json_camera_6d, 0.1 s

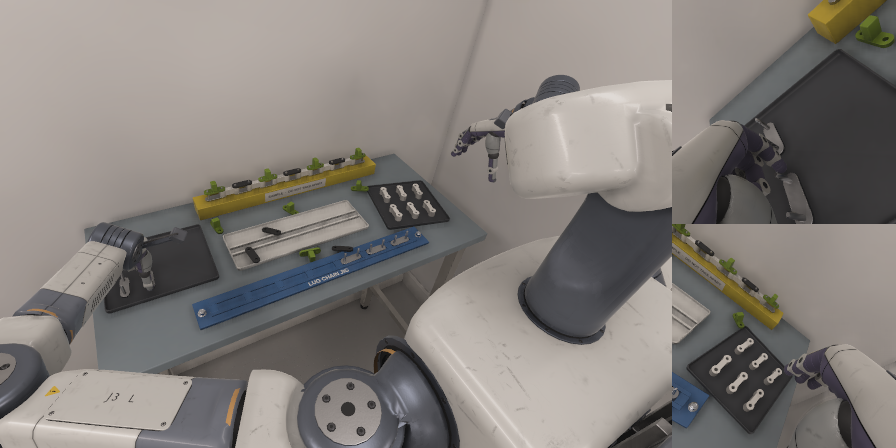R 323 -141 879, -8 74 67, -49 -61 62, 96, tips 15 -12 123, 21 106 124, 4 106 125, -13 107 122, -28 104 102. L -427 114 849, -8 74 67, 44 63 -65, 34, tips 15 -13 125, 15 -81 126, 6 -43 74, -10 -40 66, -21 -39 59. Base. Camera 712, 8 -74 -67
{"right": {"position": [0.323, -0.141, 0.879], "rotation": [-0.868, 0.278, -0.411, -0.490, -0.612, 0.620], "gripper": 0.096, "thumb": [0.015, -0.012, 0.123], "index": [0.021, 0.106, 0.124], "middle": [0.004, 0.106, 0.125], "ring": [-0.013, 0.107, 0.122], "little": [-0.028, 0.104, 0.102]}, "left": {"position": [-0.427, 0.114, 0.849], "rotation": [0.896, -0.243, 0.371, 0.437, 0.627, -0.645], "gripper": 0.034, "thumb": [0.015, -0.013, 0.125], "index": [0.015, -0.081, 0.126], "middle": [0.006, -0.043, 0.074], "ring": [-0.010, -0.040, 0.066], "little": [-0.021, -0.039, 0.059]}, "base": [0.000, 0.000, 0.000]}

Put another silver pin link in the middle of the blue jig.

{"right": {"position": [0.323, -0.141, 0.879], "rotation": [-0.868, 0.278, -0.411, -0.490, -0.612, 0.621], "gripper": 0.096, "thumb": [0.015, -0.012, 0.123], "index": [0.021, 0.106, 0.124], "middle": [0.004, 0.106, 0.125], "ring": [-0.013, 0.107, 0.122], "little": [-0.028, 0.104, 0.102]}, "left": {"position": [-0.426, 0.113, 0.849], "rotation": [0.897, -0.240, 0.372, 0.436, 0.628, -0.645], "gripper": 0.033, "thumb": [0.015, -0.015, 0.125], "index": [0.015, -0.078, 0.126], "middle": [0.006, -0.043, 0.074], "ring": [-0.010, -0.040, 0.066], "little": [-0.022, -0.040, 0.059]}, "base": [0.000, 0.000, 0.000]}
